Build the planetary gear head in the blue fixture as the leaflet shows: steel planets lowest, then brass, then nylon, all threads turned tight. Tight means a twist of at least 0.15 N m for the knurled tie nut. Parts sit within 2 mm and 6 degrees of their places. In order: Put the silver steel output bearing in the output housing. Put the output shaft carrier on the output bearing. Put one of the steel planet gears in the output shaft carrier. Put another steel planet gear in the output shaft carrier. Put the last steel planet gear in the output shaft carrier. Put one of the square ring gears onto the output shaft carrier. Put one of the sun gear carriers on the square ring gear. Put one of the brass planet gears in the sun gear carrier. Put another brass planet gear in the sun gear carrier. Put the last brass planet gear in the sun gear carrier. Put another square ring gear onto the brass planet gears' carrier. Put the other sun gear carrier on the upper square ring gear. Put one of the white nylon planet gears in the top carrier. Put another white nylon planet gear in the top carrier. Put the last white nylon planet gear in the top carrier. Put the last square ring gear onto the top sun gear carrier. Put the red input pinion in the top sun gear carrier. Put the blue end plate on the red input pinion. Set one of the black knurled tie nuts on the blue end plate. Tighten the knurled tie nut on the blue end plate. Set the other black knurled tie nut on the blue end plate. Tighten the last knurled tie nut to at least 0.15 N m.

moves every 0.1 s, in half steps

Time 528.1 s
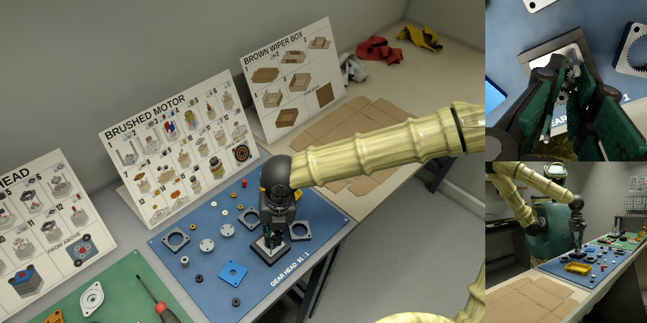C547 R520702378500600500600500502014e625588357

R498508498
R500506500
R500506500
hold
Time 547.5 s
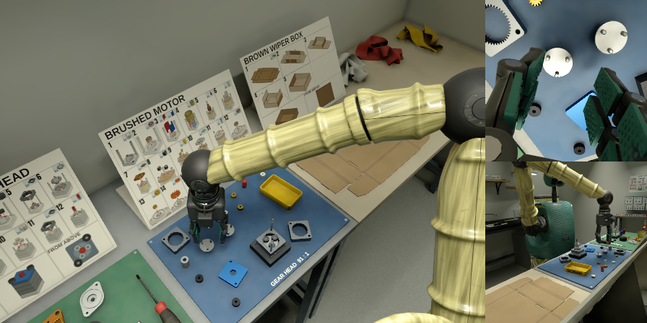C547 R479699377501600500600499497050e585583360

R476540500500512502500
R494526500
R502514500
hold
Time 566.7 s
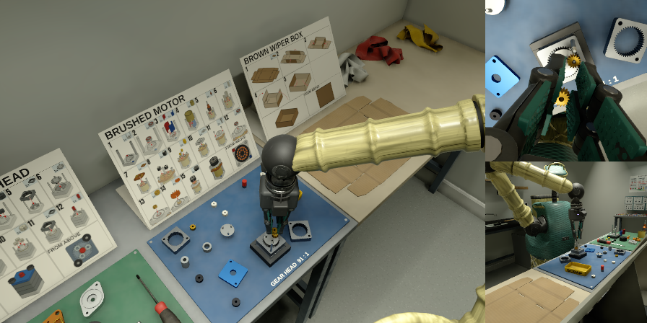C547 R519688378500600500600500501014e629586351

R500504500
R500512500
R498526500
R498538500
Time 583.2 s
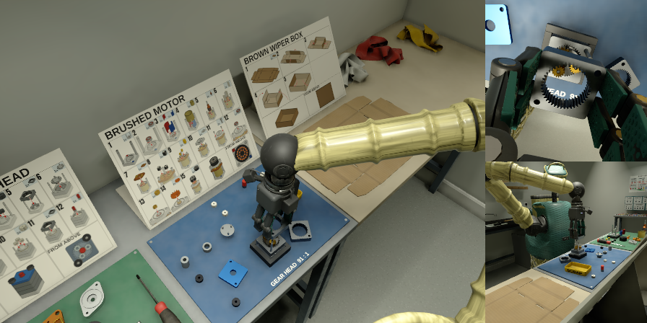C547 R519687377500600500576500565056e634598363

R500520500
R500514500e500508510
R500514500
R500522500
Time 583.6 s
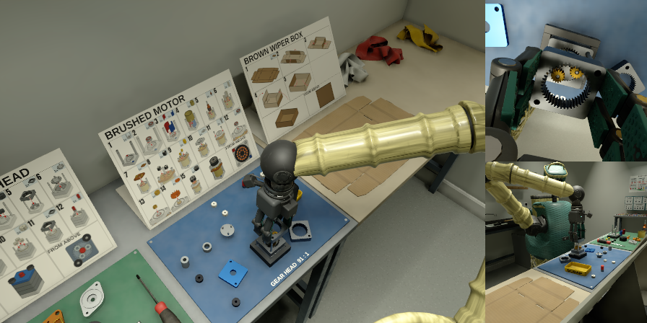C547 R519691377500600500576500565056e634600365

R500532500
R498534500
R500528500
R500520500
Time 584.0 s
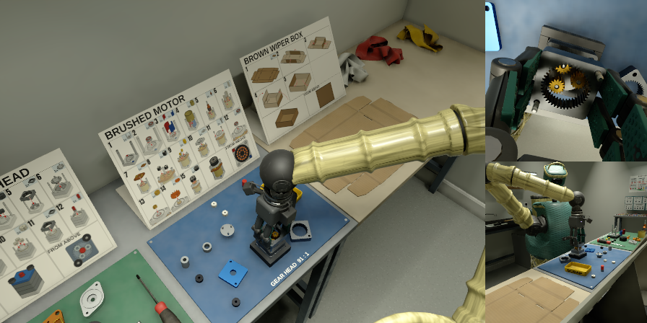C547 R519698377500600500576500565056e632600367

R500514500
R500512500e498508508
R500512500
R500512500
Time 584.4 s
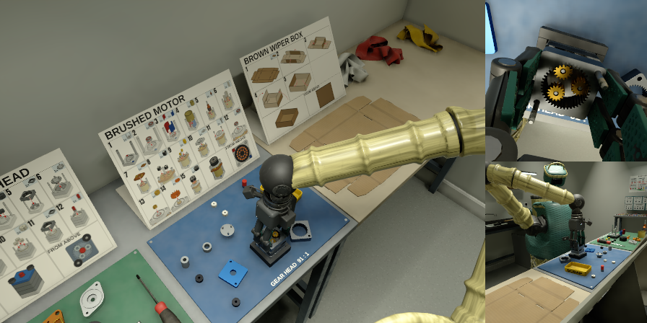C547 R519701377500600500576500565056e632602368

R500510500
hold
hold
R500502500500500500510
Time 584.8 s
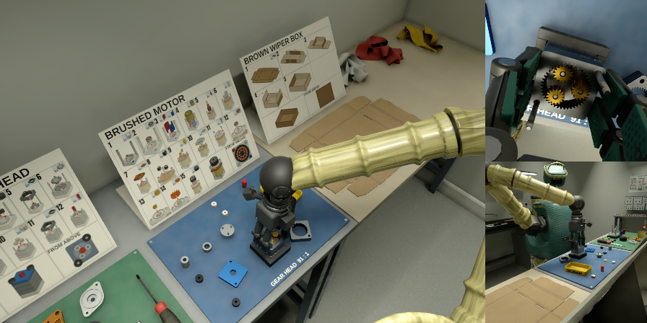C547 R519703377500600500576500565056e631602369

R500502500500500500507
hold
hold
R498496498
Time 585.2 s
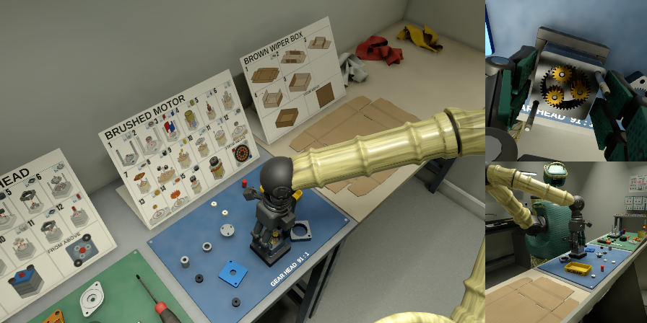C547 R519703377500600499576501565063e632602369

R498476498
R500454498
R500438498e516490480
R496436500502502500487e510488482
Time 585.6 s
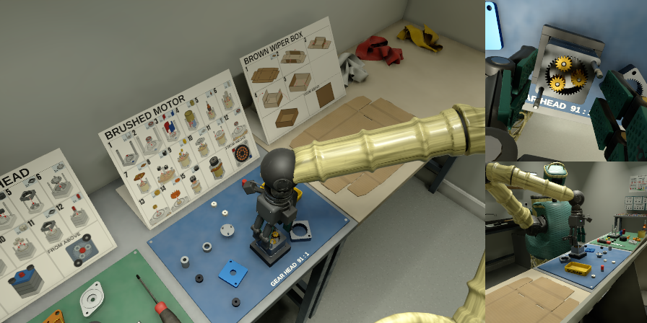C547 R519694377500600500576501565063e634600366

R476446510500518500500e482476484
R452460518500536500500e450464488
R426478529500556500500e416456493
R410494535500568500500e392452495
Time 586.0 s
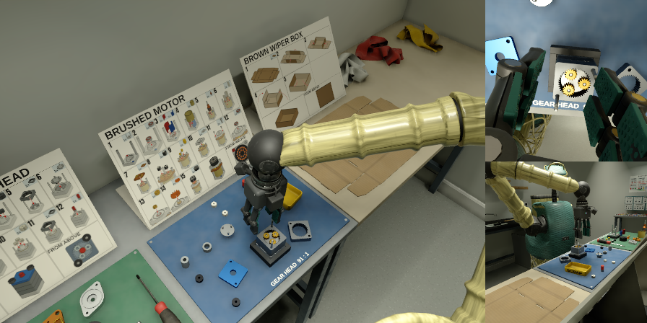C547 R510686380500600500589500545050e624593363

R410514535500568500500e388462499
R420534533500560500500
R440558526500548502500
R458572518500534502500
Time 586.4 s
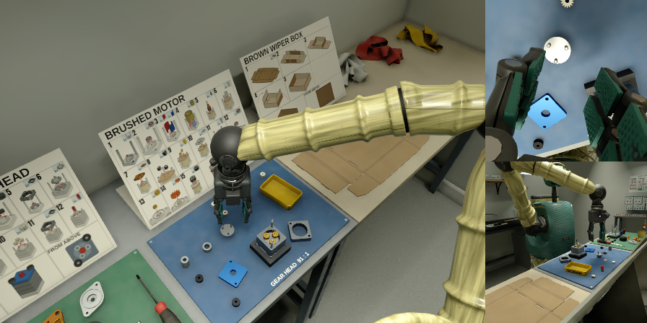C547 R493692387500600500600500502050e601587363

R478568508500518502500e454510518
R492554502e480512516
R502530500e494508510
Re500502502
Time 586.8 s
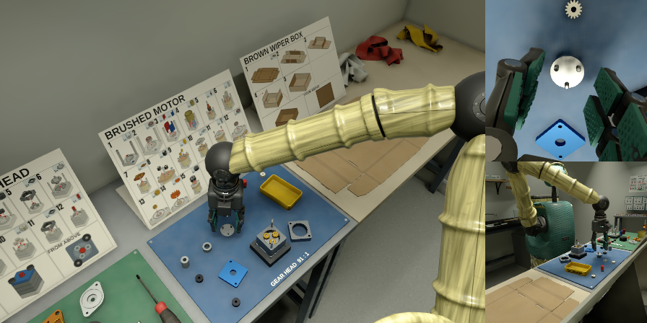C547 R490704388500600499600500494050e595589367

hold
hold
R500516500
R500530498
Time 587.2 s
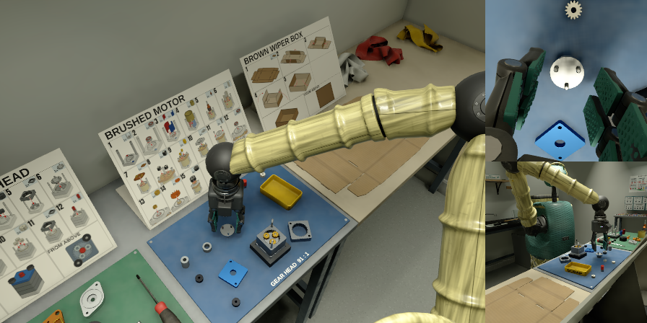C547 R490705388500600500600500494050e594589367

R500532498e490508510
R500524500e494508510
R502518500e494506508
R500512500e496504504
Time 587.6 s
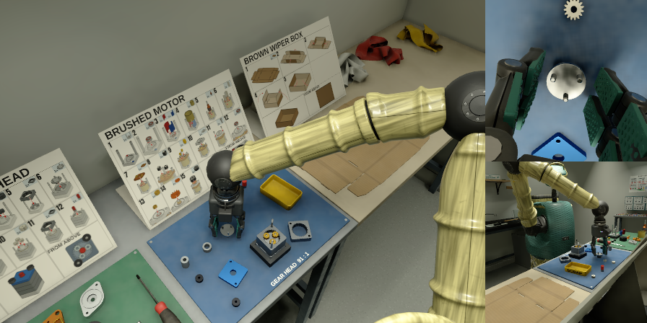C547 R491710388500600500600500494050e592591369

Re498502502
hold
R500498500502500500479
hold
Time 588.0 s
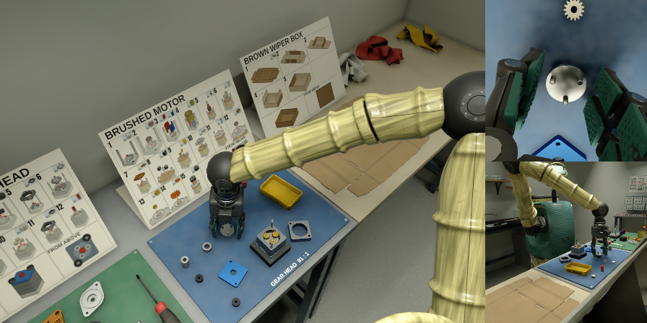C547 R490711388500600500600500494048e592591369

R500500498500500500500
hold
R500500500
hold
hold
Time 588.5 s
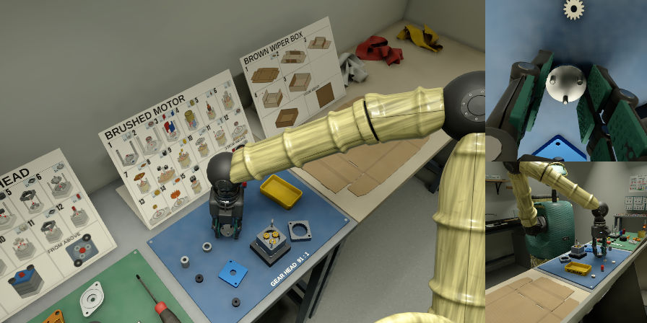C547 R490711388500600500600500494035e592591369

R500474500
R500448500e520490486
R498426498e526486480
R504418496e528482476
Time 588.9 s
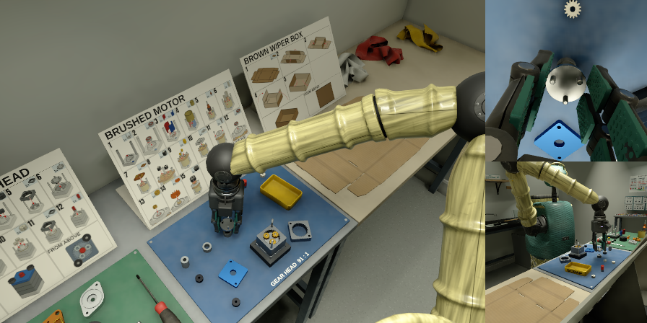C547 R490702388499600500600501494035e596589366

R522414490e546478468
R546420480e566480464
R572440469e584486461
R588458465e596492459
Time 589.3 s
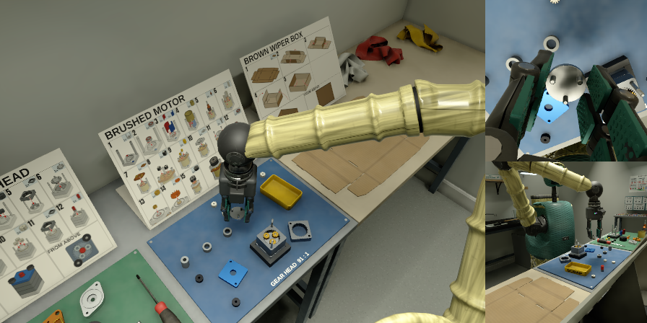C547 R499685385499600501600501494035e610584358

R588476465e592500463
R578488467e580506469
R558498476e560508478
R542502482e540506484
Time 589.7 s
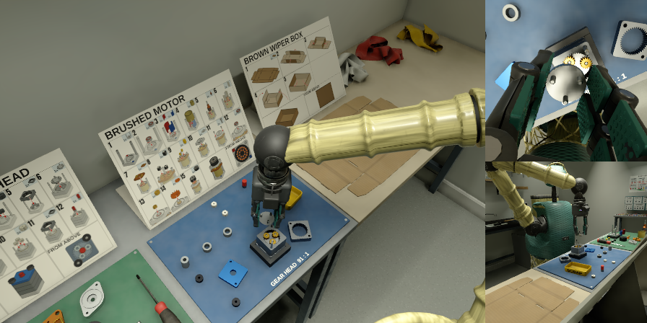C547 R516682378499600501600501494035e628585351

R522502490e520504492
R506500496500502498500
hold
hold
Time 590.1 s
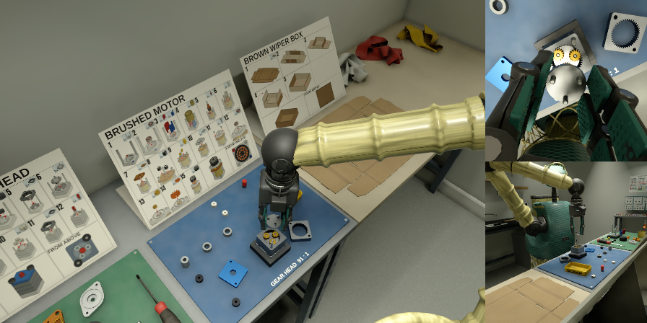C547 R519682377500600500600500493035e630585350

R500512500
R500526502
R500542502500498500500
R498550500e490510522
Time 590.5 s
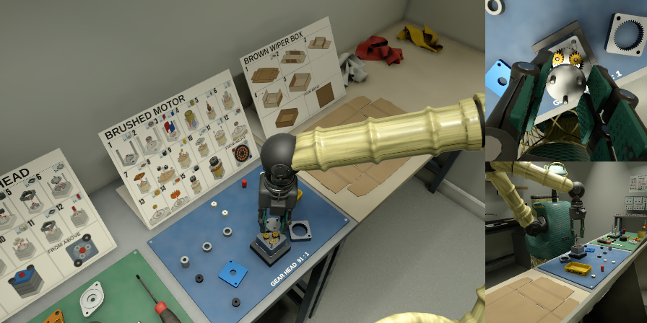C547 R519687377500600500600500494035e628586352

R500544500
R500536500
R500526498
R498518498
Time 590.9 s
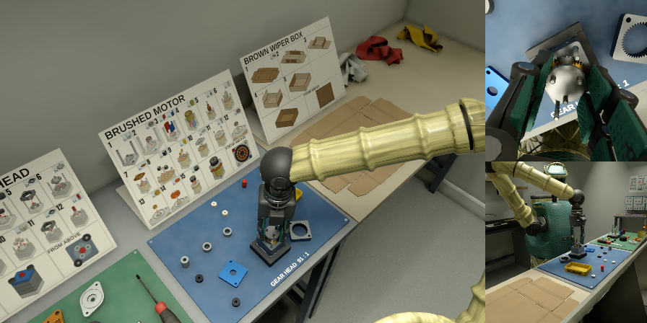C547 R519696377500600500600500494035e626587355

R500514500
R500514500
R500512500
R500510500
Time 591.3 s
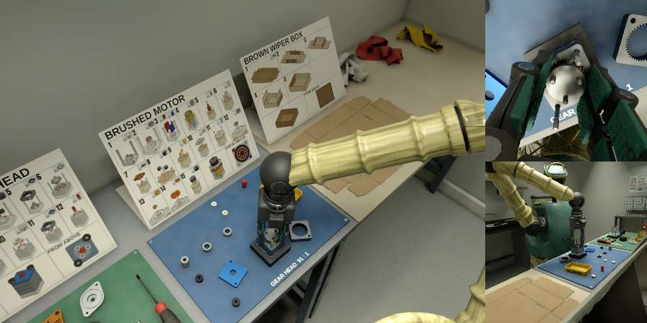C547 R519699377500600500600500494035e625587356

hold
hold
R498502498500500500510
R498502498500500500509
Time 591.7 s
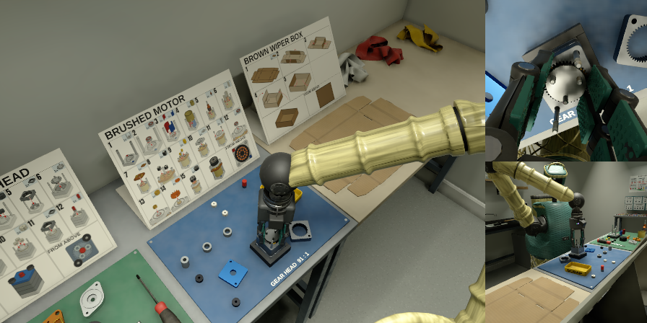C547 R519699377500600500600500494036e625587356

hold
R500500500
R500496500e506506504
R500482500
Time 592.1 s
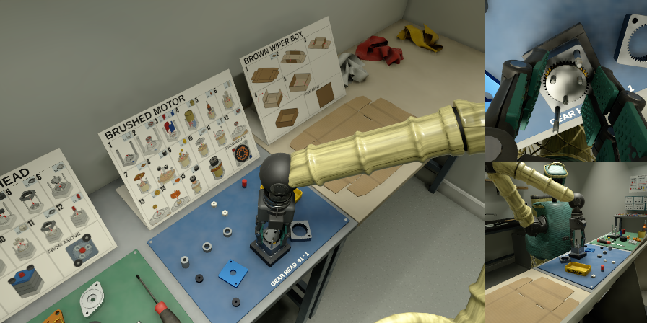C547 R519699377500600500600500494045e625588356

R500466500
R500454498
R496452500500500500482e514496486
R484460514500498500500e498500500
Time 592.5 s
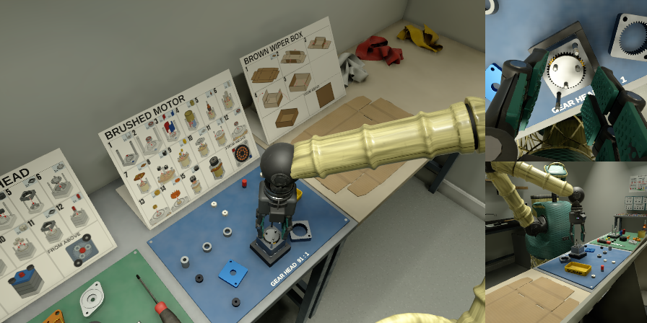C547 R519691377500600500600500494044e628587353

R470472530500494500500
R452486548500490500500
R440496558500486500500e440510542
R434510562500484500500e434518550
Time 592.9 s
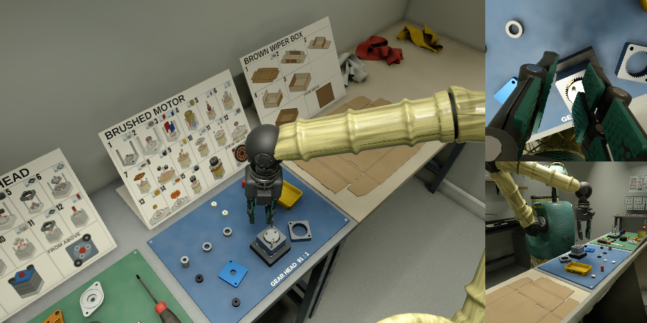C547 R509687386500600500600500501027e619588358

R434522564500484500500e432522550
R436534560500486500500e430526549
R436542562502486500500e430530551
R434550564502486500500e430536553
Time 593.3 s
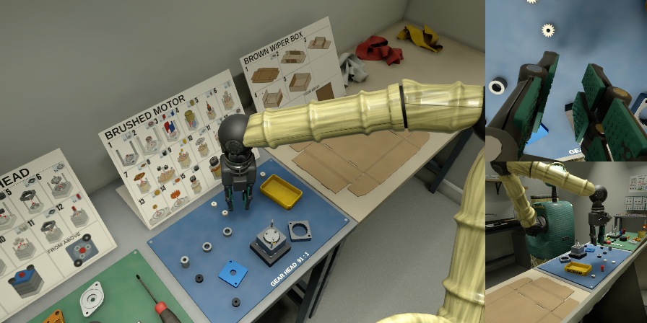C547 R496693400501600499599499512027e604593369

R436554562502486502500
R442550556502486502500
R448544550502488502500
R460532538502492502500e458530528
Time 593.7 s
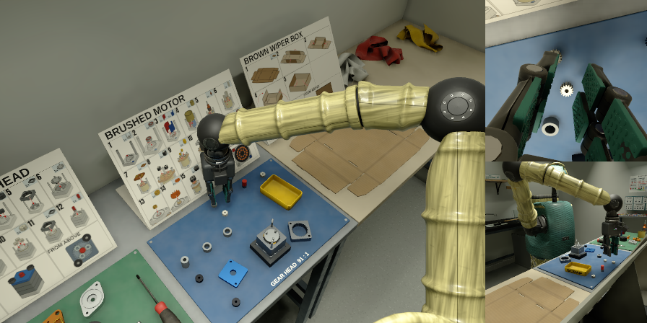C547 R483704412500600499598500522027e590601379

R472522526502494500500e474524520
R486508514e486512510
Re496502502
R500498500
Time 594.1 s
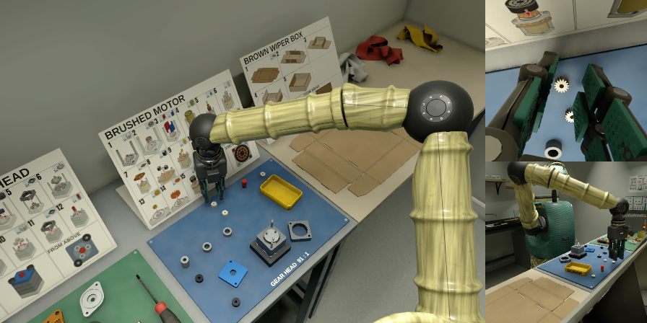C547 R479707416500600500597500525027e586604382

hold
R500502500
R500514498500498500500
R500526498
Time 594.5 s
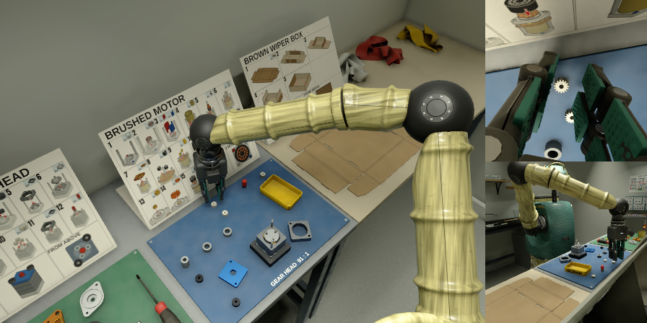C547 R479708415500600500597500525027e586605382

R500528500
R498522500
R498516498
R500512498
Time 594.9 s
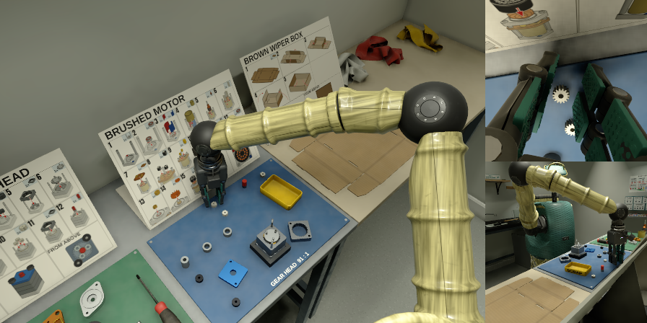C547 R479713416500600500597500525027e584606383

hold
hold
R498498500500500500484
hold
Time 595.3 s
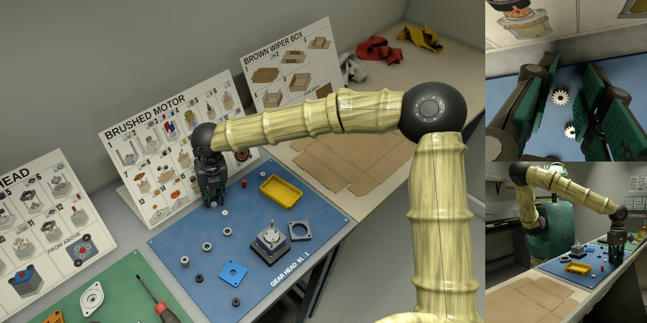C547 R479714415500600500597500525026e584606383

hold
R500500498
hold
hold
R500500500
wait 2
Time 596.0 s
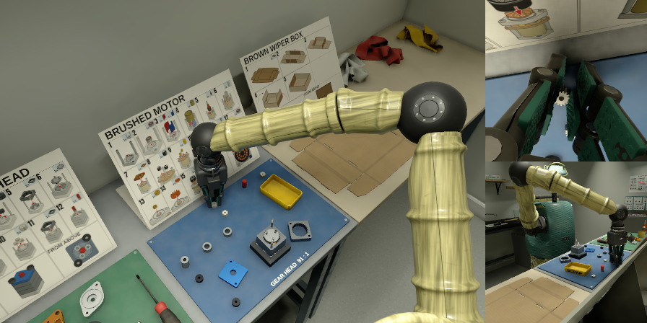C547 R479714415500600500597500525014e584606383

R500468500e512494494
R502438498e520482486
R516426486500498502500e534472478
R532436474e546470474
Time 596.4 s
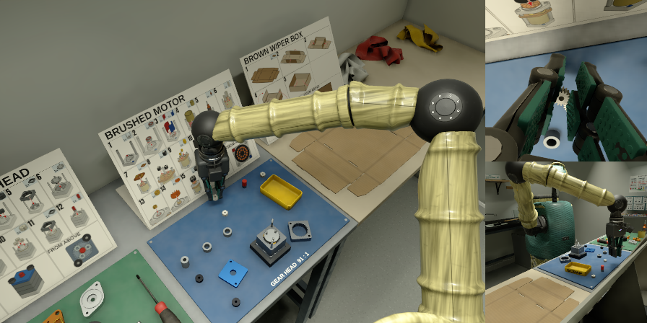C547 R481702414499600500597501526014e588603380

R550444460500496500500e562470470
R562450452500496498500e570472467
R566456446498494498500e574476465
R566462446498494498500e576480465
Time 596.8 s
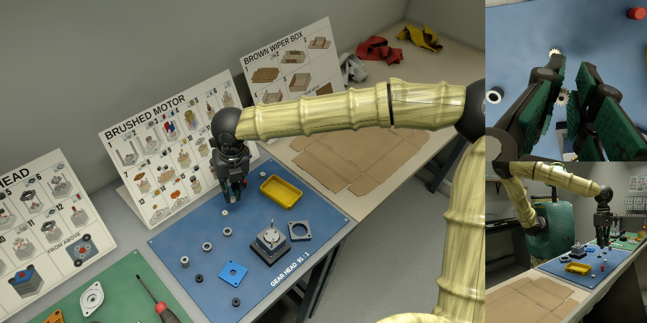C547 R495692403500600500595500530014e603597373

R566468446e576484465
R566472446498496500500e574488467
R566478444498494500500e576494467
R566482448500494498500e572498469
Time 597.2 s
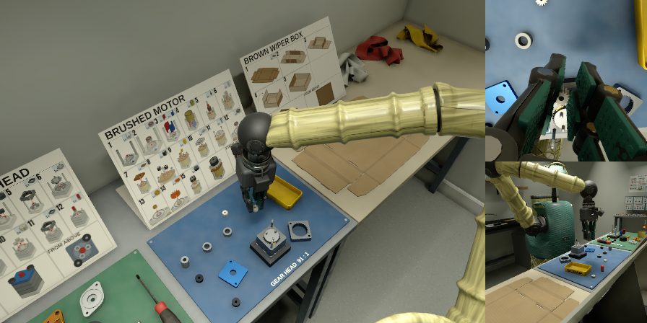C547 R509686392499600501594501533014e620594366

R560488452500496498500
R552490458498496498500
R540494466
R528498476
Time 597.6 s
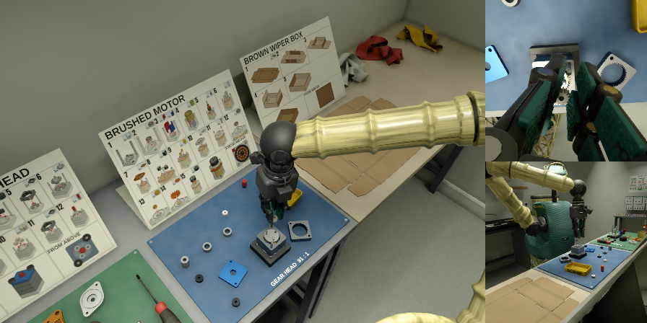C547 R519684384500600500594500535014e632594360

R514500488500498500500
hold
hold
hold
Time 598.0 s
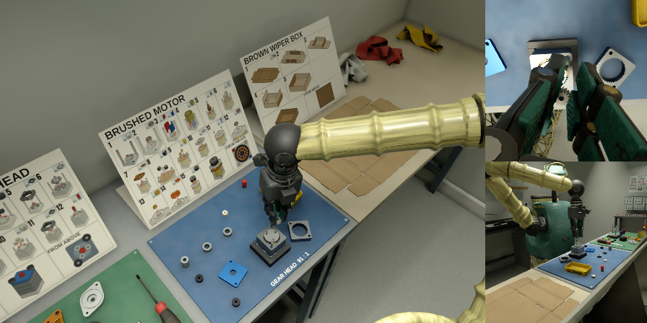C547 R520684383500600500593500536014e634594359

hold
R500514500e498508510
R498530500e494510514
R498540500e492510514
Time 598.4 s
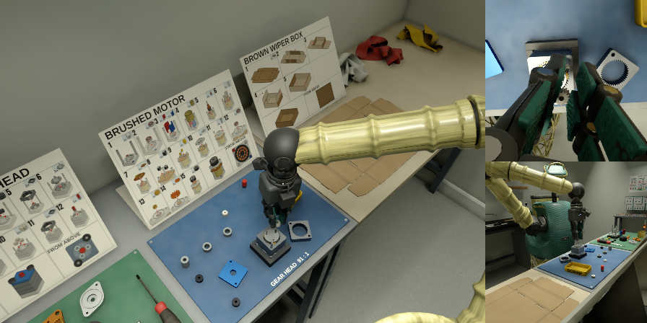C547 R520689383500600500593500536014e634595360

R498536500e492508512
R500528500
R500522500
R500514500
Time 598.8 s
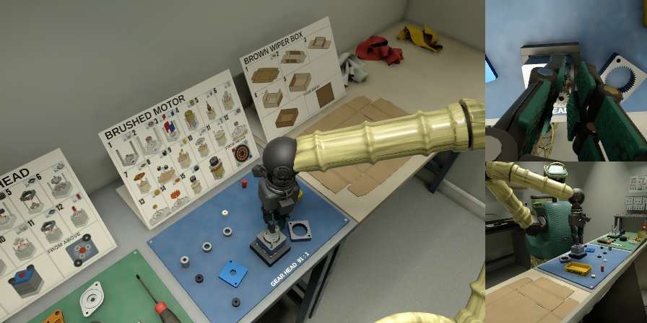C547 R520694383500600500593500536014e632596362

R498508498
R498504498
R500504498
R500504500
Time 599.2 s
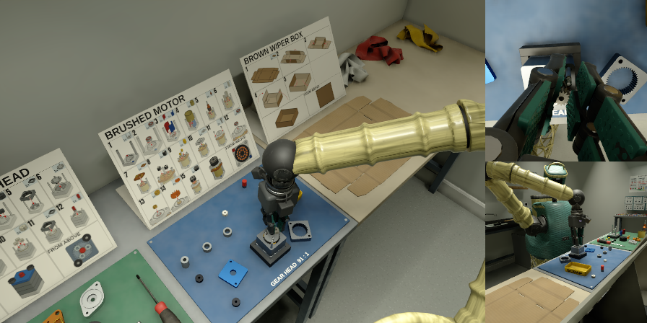C547 R520696383500600500593500536014e632597363

hold
hold
hold
R500498498500500500510
R500498498500500500506
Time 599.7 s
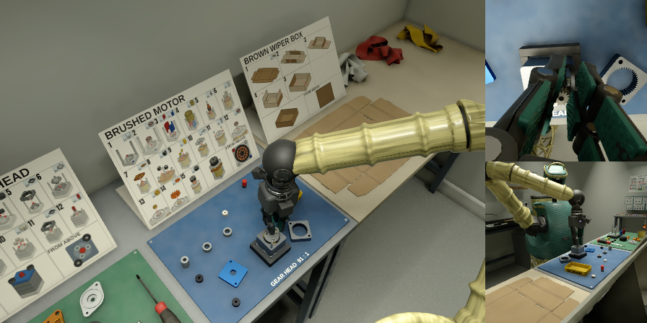C547 R520696383500600500593500536014e632597363

hold
R498500500
R498496500
R500474500
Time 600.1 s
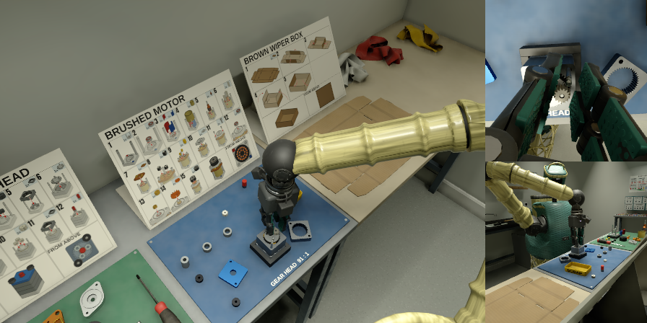C547 R520695383500600500593500536020e632596363

R498454502500502500507e508494488
R486452510e492492494
R468466522500504500500e472490504
R450480536500508498500e448488514
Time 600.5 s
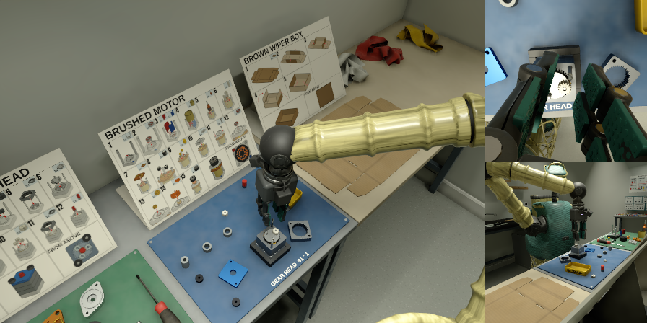C547 R517687385499600500594501534027e630594361

R440496546500510498500
R436514550500510500500
R436528550500510502500e428506533
R436546550500510502500e424514541
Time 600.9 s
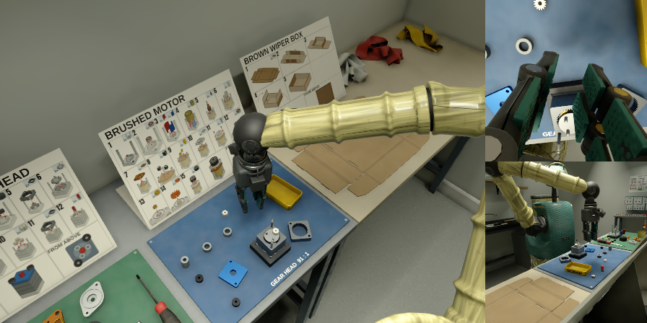C547 R504688395500600500596500527027e615594367

R438562550500510500500e422520541
R442570546502510500500e426522539
R448568540502508502500e434524534
R462550530502506502500e452520526
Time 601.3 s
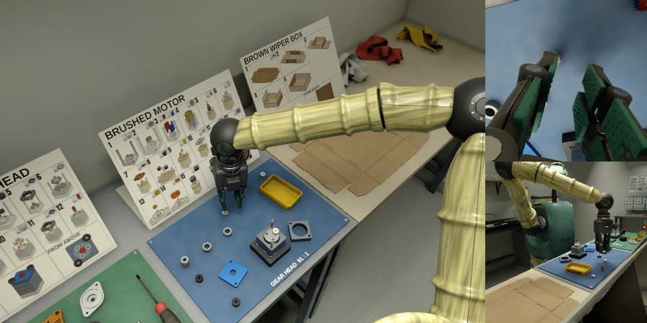C547 R491702405500600499598500521027e599598375

R474534520
R486518510
hold
hold
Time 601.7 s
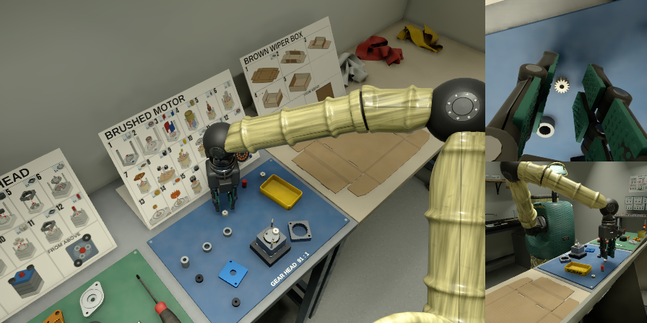C547 R488707408500600500598500519027e594600378

hold
R500514500
R500526500
R500528498
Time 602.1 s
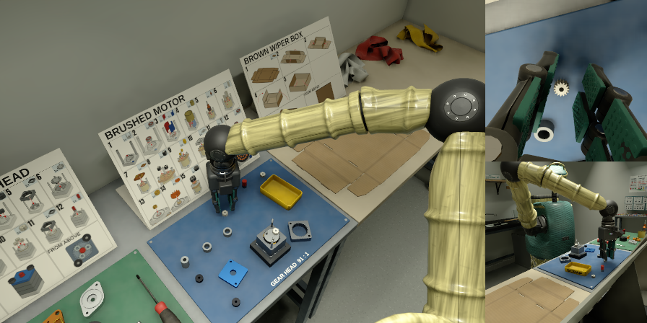C547 R488710408500600500598500519027e593601378

R500520498
R498514498
R498510500
R500506500
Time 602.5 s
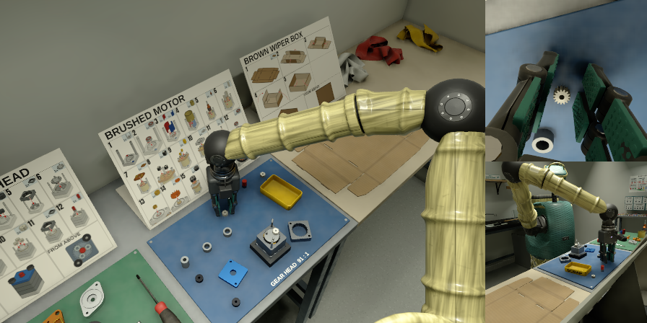C547 R487713408500600500598500519027e592602379

hold
R500500498500502500484
hold
R500500500500500500500
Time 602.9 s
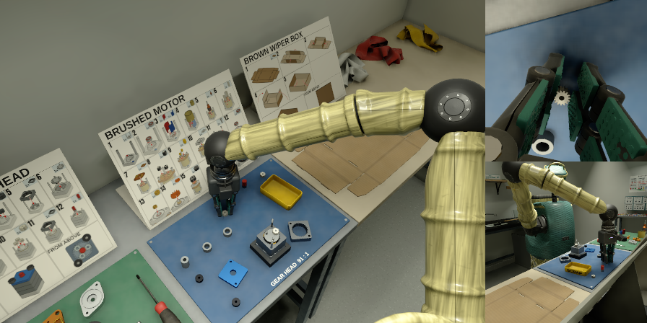C547 R488714408500600500598500518014e592602379

hold
R500498500
hold
hold
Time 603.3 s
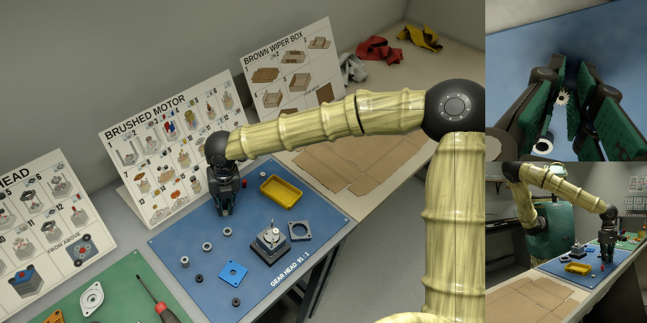C547 R488713408500600500598500519014e592602379

hold
R500484500e508500500
R502464496e514494494
R514446484500502500500e528480480
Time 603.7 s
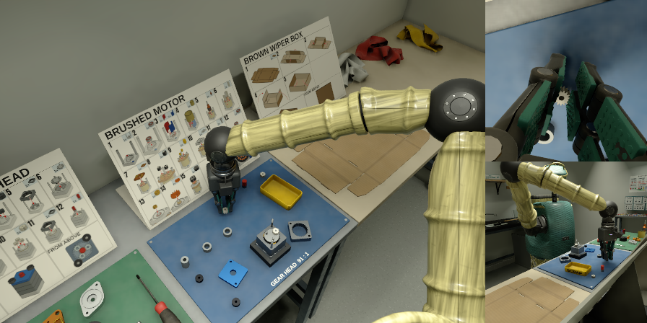C547 R488709407500600500598500519014e594601379

R530438470500504500500e542470468
R546432456500508500500e560464458
R558430446500510500500e570462449
R564434440498510498500e574464445
